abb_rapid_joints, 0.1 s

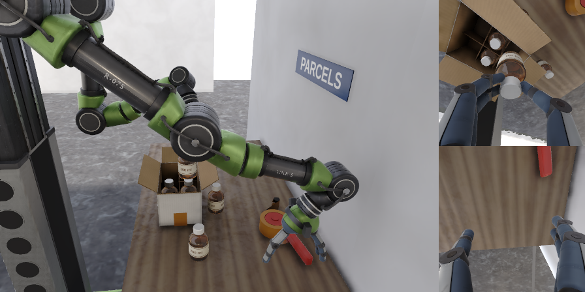R joints 5 45 31 -4 -116 -5, 623 -275 162, 0 0 -100, 100 0 0, 126, tips 0 -75 146, 12 74 147, -12 74 147. L joints -4 -13 133 40 -97 141, 363 112 294, -12 -14 -98, 51 -86 6, 25, tips 0 21 144, 12 -20 146, -12 -22 147. Torso joints 785. Base. Camera 342 -813 744, 13 89 -43, 99 -13 3
T_ROB_R: MoveAbsJ [5.1,44.8,31.0,-3.6,-115.6,-5.4], vmax, fine, tool0;
T_ROB_R: g_MoveTo 126.1;
T_ROB_R: Set_thumb [0.0,-74.8,145.6];
T_ROB_R: Set_index [11.5,73.6,146.7];
T_ROB_R: Set_middle [-11.5,73.6,146.7];
T_ROB_L: MoveAbsJ [-3.7,-12.7,132.6,40.0,-96.5,141.0], vmax, fine, tool0;
T_ROB_L: g_MoveTo 24.7;
T_ROB_L: Set_thumb [0.0,21.0,144.4];
T_ROB_L: Set_index [11.5,-20.0,146.4];
T_ROB_L: Set_middle [-11.5,-21.7,146.8];
Set_torso [784.7];
Set_base [0.0,0.0,0.0];

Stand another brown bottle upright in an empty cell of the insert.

T_ROB_R: MoveAbsJ [5.1,44.7,31.3,-3.6,-115.8,-5.4], vmax, fine, tool0;
T_ROB_L: MoveAbsJ [-5.4,-13.6,129.3,39.8,-92.4,138.9], vmax, fine, tool0;
T_ROB_L: g_MoveTo 9.8;
T_ROB_L: Set_thumb [0.0,2.0,137.1];
T_ROB_L: Set_index [11.5,-4.6,141.0];
T_ROB_L: Set_middle [-11.5,-3.8,140.9];
Set_base [0.0,-0.1,0.0];
